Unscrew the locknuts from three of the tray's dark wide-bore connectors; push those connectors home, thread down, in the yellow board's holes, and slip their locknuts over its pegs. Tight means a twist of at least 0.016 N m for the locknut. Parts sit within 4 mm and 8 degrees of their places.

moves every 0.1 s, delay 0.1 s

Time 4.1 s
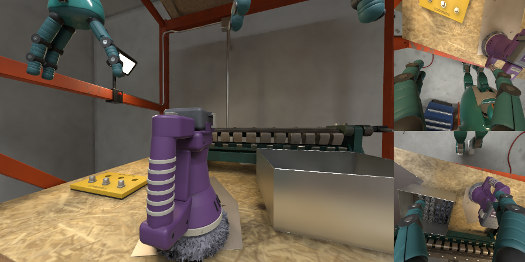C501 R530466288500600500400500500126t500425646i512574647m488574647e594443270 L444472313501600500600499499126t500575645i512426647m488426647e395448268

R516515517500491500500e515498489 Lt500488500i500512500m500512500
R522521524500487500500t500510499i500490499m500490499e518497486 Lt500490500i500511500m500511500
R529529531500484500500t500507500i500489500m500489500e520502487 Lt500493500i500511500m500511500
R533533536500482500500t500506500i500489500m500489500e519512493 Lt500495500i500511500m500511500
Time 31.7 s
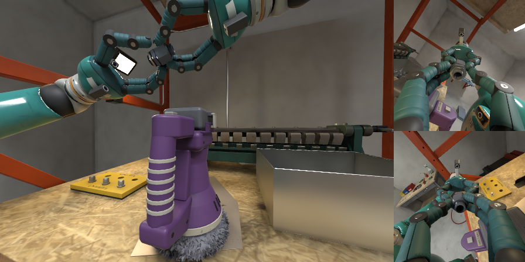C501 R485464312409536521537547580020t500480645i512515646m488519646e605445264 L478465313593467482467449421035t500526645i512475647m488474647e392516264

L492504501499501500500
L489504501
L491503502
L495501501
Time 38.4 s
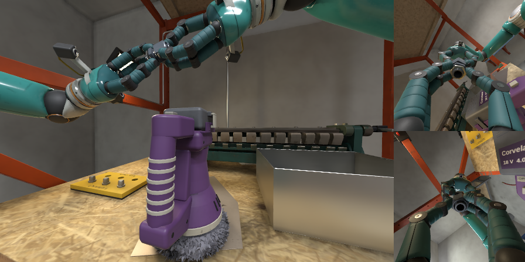C501 R485464312408536519522584450019t500481645i512516646m488519646e600481277 L478467313591464481517576438022t500520645i512480646m488480646e382473264

R500500500465513508500 L501501501534487492500i500506498m500507498
R500499500455517511500 L501500501545484490500e501510502
R499500500451518512500 L501501501549482490500
R500499500450519511500e505490496 L501500501551482490500
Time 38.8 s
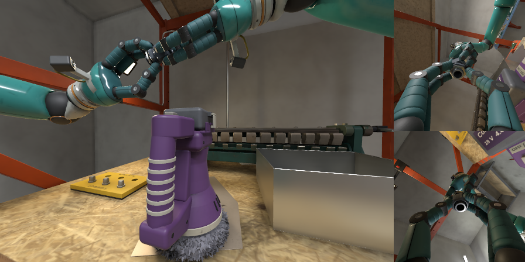C501 R485464312408535519502551414020t500481645i512516646m488519646e601479276 L478467313591463480534593485022t500519645i512480646m488480647e382477265

R500499500450519511500 L500500501551482489500
R499498499451519512500e505488496 L500500501550482489500
R500500500449519512500 L501502501550482489500
R500499500449519512500e505486496 L501500500550482489500
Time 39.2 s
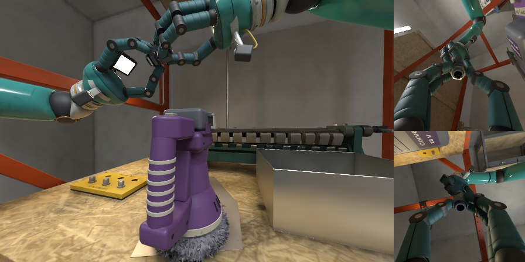C501 R485464312408533520472476407020t500481645i512516646m488519646e603475274 L478467314591464478541567562021t500519645i512481646m488480646e382483265

R500499500451518511500 L500500500549482489500
R500499500451518511500 L500500499550481490500e500512498
R500499500449519512500 L500499499551481489500
R500498500449520512500e503482494 L500499499551482489500
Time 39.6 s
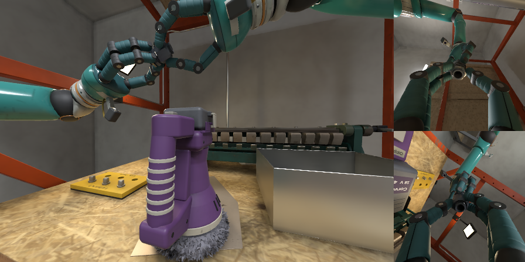C501 R485464312408533520461417461020t500481645i512516646m488519647e605469272 L478466314591466478522497597021t500520645i512482646m488481646e383490265

R500500501449519511500 L500501499550482489500i500502499
R500499501450519511500e502482495 L500500498550482489500
R500500501450519511500 L500500498551482489500
R500499501450519512500e501481494 L500500497551482489500e504518498
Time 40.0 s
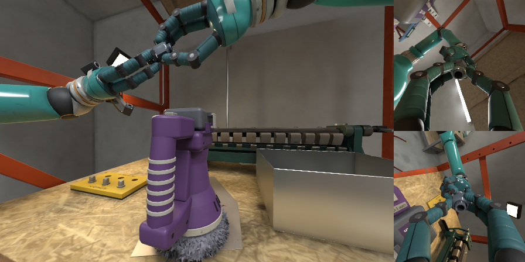C501 R485464311408534521477412541020t500481645i512515646m488519647e606462270 L478466314592467479490428569021t500520645i512482646m488481646e384498264

R501499501450519512500 L500500497550483489500
R501499501450519511500 L500500497550483490500
R501501502450519511500 L501501498549482490500
R501500502450519511500e498481493 L500501498550482489500
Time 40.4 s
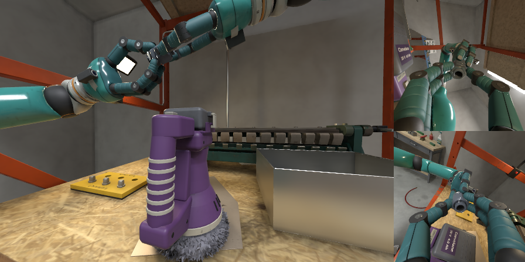C501 R485463311409535522508465593020t500481645i512515646m488519647e606454268 L477466313593468480466406494021t500520645i512482646m488481646e387506264

R501500501450519511500 L500501497550483489500
R500499501451519511500 L501500497550483489500
R501501502460515509500 L501502499540486491500e511518500
R501500501469512507500 L501501499532489493500
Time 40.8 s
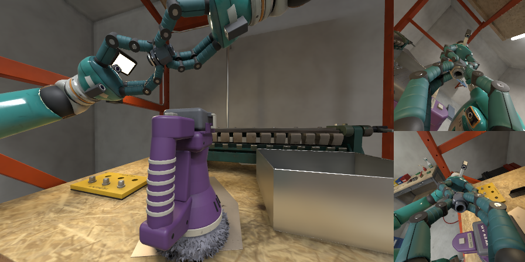C501 R485464312409536521535540585019t500481645i512515646m488519646e605447265 L477466313593467482465445424021t500520645i512481646m488481647e393517263

R500500500475510505500 L500501499525491495500
R499500499478508504500 L500499499522492495500t500494498i500506499m500504499
R500501500482506504500e499501501 L500500500518494495500t500497499m500499500
R500502500485505503500 L500500501515495496500t500496498i500509498m500499500
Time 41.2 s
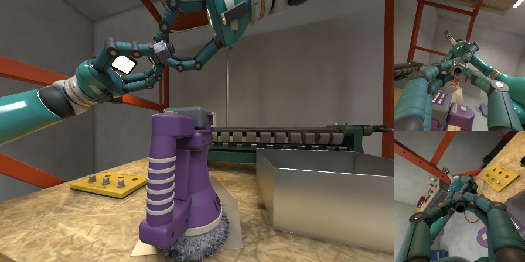C501 R485463312409536521541573555020t500481645i512515646m488519647e605444264 L478466312592466482476484404019t500518645i512478646m488485645e396522263

R500502500491503501500 L500499501509497498500t500495498i500511497
Lt500493498i500512497m500501500
R500502499
R500502499500500500500 Lm500499500
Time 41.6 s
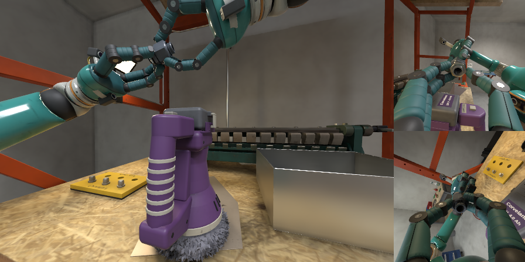C501 R485463312409536520541581542020t500481645i512515646m488519647e604444264 L477466313592466482480498402022t500520645i512477647m488484645e398523264

R501502500
hold
hold
hold
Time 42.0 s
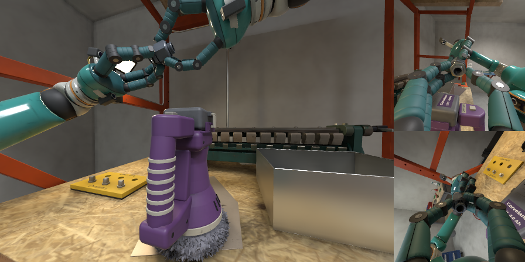C501 R485463312409536520541581542020t500481645i512515646m488519647e605444264 L477466313592466482480498402022t500519645i512477647m488484645e398523264

L500500500500500500500
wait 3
R500502499501499499500 L500499500499500500500t500496498i500508498
R500502499503499499500 L500499500498501501500t500499500i500501500
R500502500502499499500 Lt500501500i500499500m500499500
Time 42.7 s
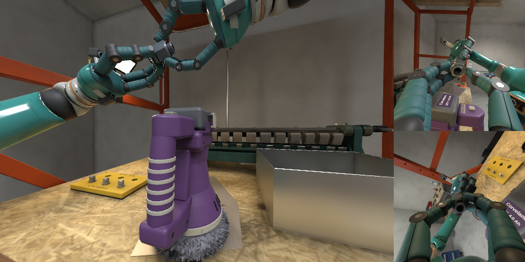C501 R485463312409536520541580543019t500481645i512515646m488519647e605444264 L478466313592466482479496402022t500520645i512477647m488484645e398523264

R500502500501499499500 L499499500499500500500t500503500i500497500m500497500
R500502499502499499500 L497500500498500500500t500504500i500496500m500496500
R500502499505498498500 L495501501496501501500t500506500i500495499m500492500
R500501500511496497500 L493502501489504502500i500498499m500491500
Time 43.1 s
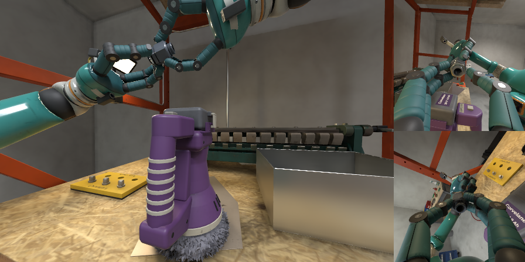C501 R485463312409536520541578546019t500481645i512515646m488519647e605445264 L477466313592466482478493403029t500523645i512473648m488480646e397523263

R500500500518493496500 L493503501482507504500i500500499m500493501
R499500499522491495500 L493503502478508505500t500502500i500502500m500496501
R499500499523491494500 L493502502477508505500m500499501
R500500500518493496500 L495502501482507504500
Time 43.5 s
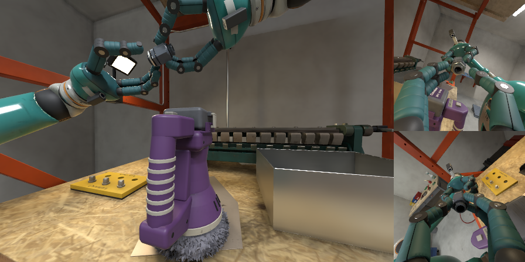C501 R485464312409536520539559570019t500481645i512515646m488519647e605447265 L474467313592466482470465411037t500527645i512472647m488473646e394520262

R500499500511496498500 L498501500489504502500i500501500
R500500500505498499500 L500500501495502501500t500496499i500503499m500502499
Lt500501500i500501500m500501500
L500500500500500500500t500497499i500503499m500503499
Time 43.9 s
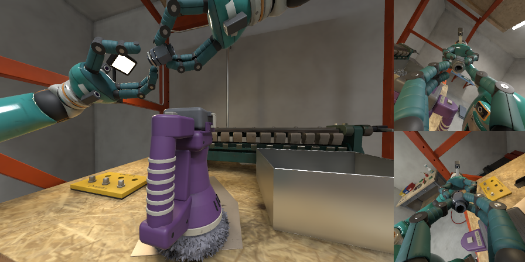C501 R485464312409536520537547580019t500481645i512515646m488519647e605449266 L473467314592467481466452419035t500526645i512474647m488474646e392518262

Lt500501500i500500501m500500501
Li500499500
Lt500501501i500499500
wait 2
L502499499
L505498498499499500500t500496500i500504500m500505500
L506497498t500495500i500505500m500506500
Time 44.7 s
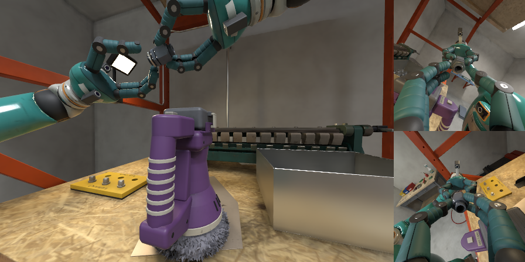C501 R485464312409536520537547580019t500481645i512515646m488519647e605449266 L473467313592466482466451419035t500527646i512474646m488474647e392518262

L505498499t500495500m500506500
L503499499t500495500i500505500m500506499
Lt500495500i500505500
Lt500498500i500501500
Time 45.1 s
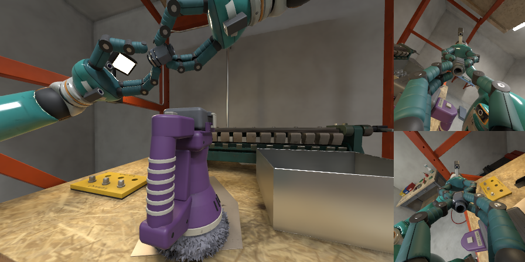C501 R485464312409536520537547580019t500481645i512515646m488519647e605449266 L475467313593466482467451420023t500521645i512480646m488481647e392518262

Lt500496499i500502499m500504499
Lt500493497i500504498m500506498
Li500506498m500507498
R500500500502500500500 L500500500498500501500t500492497i500506498m500508498
R500500500511496498500 L500499500489504503500t500495498i500504499m500507498
R500500500523492495500 L501499500477509505500t500499500i500501500m500504499e491487501
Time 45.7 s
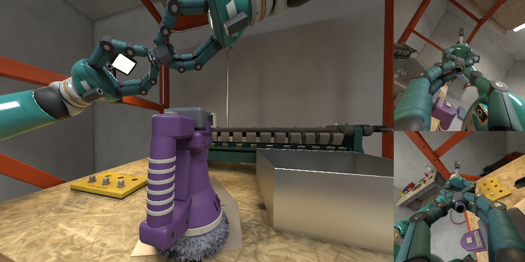C501 R485463312409536521536544582019t500481645i512515646m488519647e606449266 L475467313593467483467448422013t500515644i512484645m488484646e392518262

R499501500537487492500e501508503 L501498500463513507500t500499500i500502500
R499501500548482489500 L501498500452517510500t500498500i500503500
R499501499552480488500 L501498500448519511500t500497499m500504499
R499503500553480488500e501518506 L502499501447519511500t500496499i500504499m500505499
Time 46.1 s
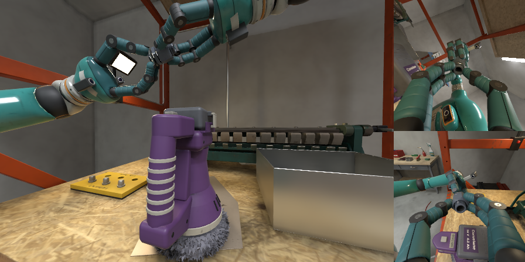C501 R486463311409535522517485597019t500481645i512515646m488519647e606453267 L475466313593468482464411473012t500514644i512484646m488485646e387511262

R499502500553481489500 L502499501447519510500
R499502500553480489500t500524489m500474488 L501499500447519510500i500503499e493475502
R499503500553480488500 L502500500447520511500t500498500m500503499
R498501501553480488500e497518507 L502499500447520511500t500500501i500502500m500502500
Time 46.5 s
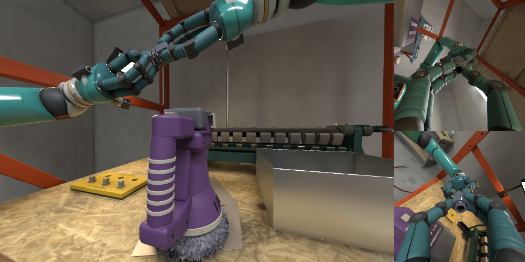C501 R486464311408533522484420557019t500481645i512515646m488519646e607462269 L475466314592467480483418555010t500513643i512484646m488488645e383501263

R498502501553480488500 L502500501446519511500t500501501i500501500m500499501
R498501501553480489500 L503501500447519511500t500501501m500498501
R498500500553480489500e495516506 L503500499448520511500t500502501i500499500
R499500501554480488500 L503501499447520511500m500498500
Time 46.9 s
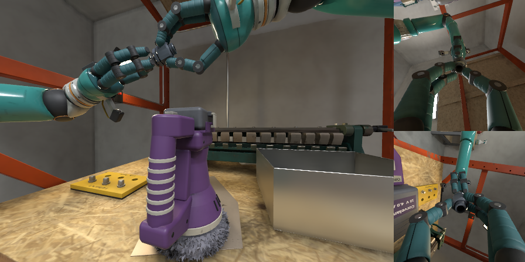C501 R486464311408533520464408487019t500481645i512515646m488519646e606470272 L475466314592466480511473596010t500514644i512485646m488488646e382493263

R498500502554480488500 L503501499447520511500t500502501e499480502
R498500502553480489500 L502501498446520511500
R498500502553480489500e493512505 L502501498447520511500m500499501
R499500502553480489500 L502500498448520511500t500501501
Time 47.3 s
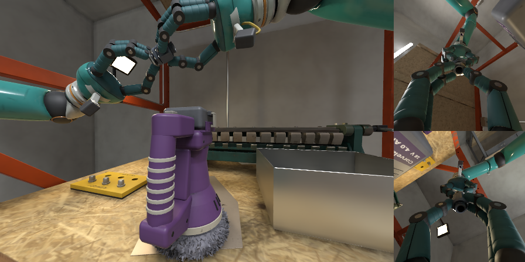C501 R486464312407533518470464412019t500481645i512515646m488519646e604476274 L476467314591464480539560570014t500516645i512484646m488486646e381484264

R499499501554480488500 L502500497447520511500
R498500502553481488500e493507504 L502501497447520511500i500499500
R498499502553480489500 L501500498447520511500t500501500
R498499501551481489500 L502499498449519510500
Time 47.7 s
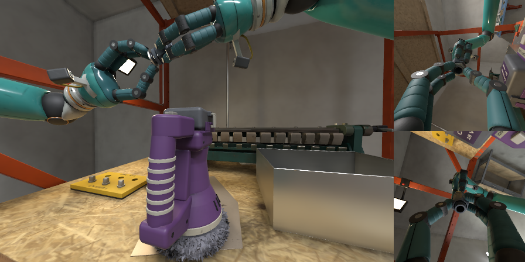C501 R486464312408535518495535407019t500481645i512515646m488519646e601480276 L476468314591464481537593502014t500516645i512483646m488485647e381478264

R499501501541485491500e496504502 L502500498458515508500
R499500500530489494500 L502499497470511506500
R498500500517494497500 L502499498484506503500t500499500i500501500m500501499
R498501501 L501499499495503501500t500498500i500502500m500502499
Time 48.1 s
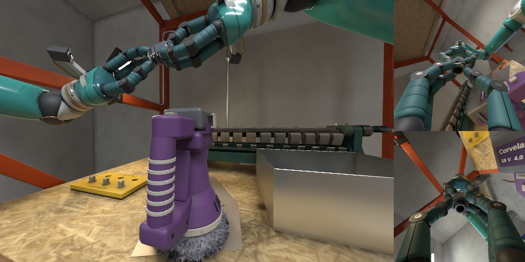C501 R486464312408536518522583449019t500481645i512515646m488519646e599482277 L476468313592464483518576438016t500517645i512482646m488484647e381474263

Li500503500m500503499
L502499499t500497499i500504499
Lt500498499i500502499
Lt500499500i500501500m500501500
Lt500501500i500498500m500499500
Lt500503500i500497500m500497500
Lt500504500i500496500m500496500
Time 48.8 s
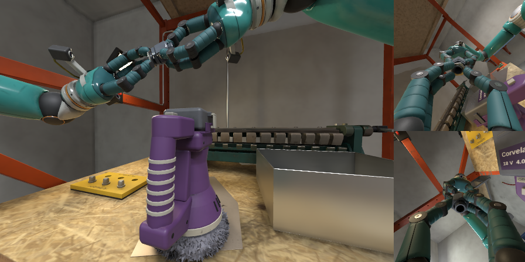C501 R486464312408535518523584451019t500481645i512515646m488519646e599483277 L476468314592464482517575436015t500516645i512483646m488484647e381474263

Lt500505500i500495500m500495500
Lt500509500i500491500m500491500
Lt500509501i500494501m500491500
Lt500505501i500497501
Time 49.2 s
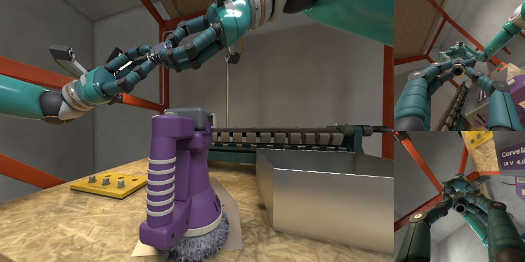C501 R486464312408535518523584451019t500481645i512515646m488519646e599483277 L476468313591464482517575436027t500522645i512477646m488479647e381474263

Lm500498500
Li500501500m500501500
hold
R500500500498501500500 L500500500502499500500
R500500500489504502500 L500500500511496498500e500499500
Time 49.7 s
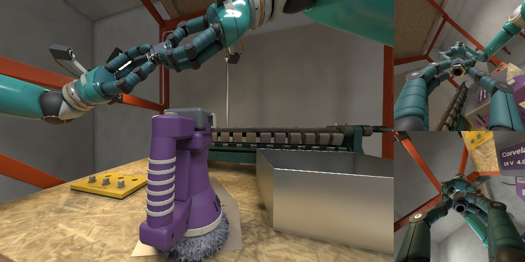C501 R485464312408535518523584451019t500481645i512515646m488519646e599483277 L476467313591464482517575436036t500527646i512474647m488474647e381474264

R501500500477508505500 L500500500523492495500
R501501500464514508500 L500500501536487492500
R500501500453518510500e506493497 L500500502547482490500
R500500499449519512500 L500500501552481490500
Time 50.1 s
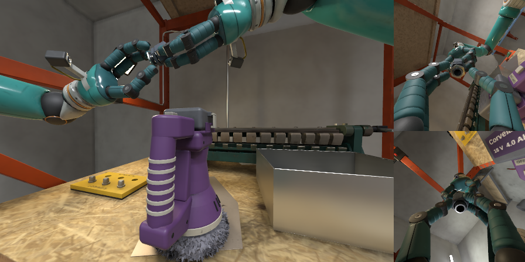C501 R486464312408535518509564423019t500481645i512515646m488519646e599482277 L476467313591463481529590467035t500527646i512474647m488474647e381476264

R500500499448519512500e507492496 L500500501553481490500
R500501499447519512500 L501499501553481489500
R500500499447519511500 L500499501552481489500e501512501
R500500499448519511500 L500499501552481489500
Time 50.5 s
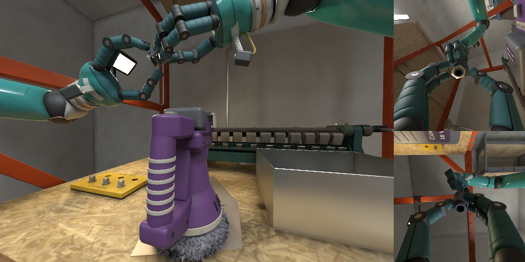C501 R486464312407533518477489403019t500481645i512515646m488519646e602478275 L476467314591464480541576550035t500527646i512474647m488474647e381482264

R500500499448520511500e507486495 L500498501553481489500
R500500498447520512500 L500499501553481489500
R500499499447520512500e505484494 L499499500552481489500
R499499499448519512500 L499499500552481489500
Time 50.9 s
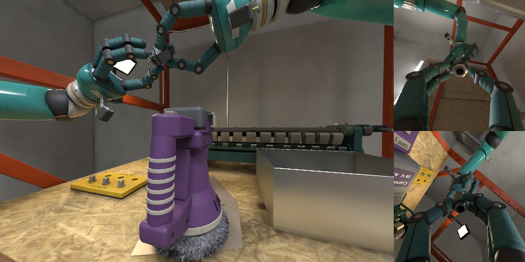C501 R486464312408533520462422451019t500481645i512515646m488519646e605473273 L476466314591465479526508596035t500527646i512474647m488474647e382489264

R499499499448519512500e503482495 L500499499552481489500
R500501500447519511500 L500501499552481490500
R500498500448519511500 L500499499552481490500e503517498
R500498500448520512500 L500499499553481489500
